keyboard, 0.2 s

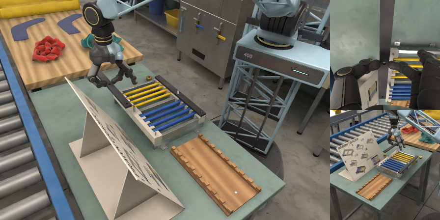R -190 538 809, 2 100 2, 82 -3 57, 18, tips 0 -23 158, 30 95 176, 0 18 161, -30 94 176. Base. Camera 1415, 3 63 77, 100 -5 0

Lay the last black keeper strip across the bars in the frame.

> d43 f1 s20 x15
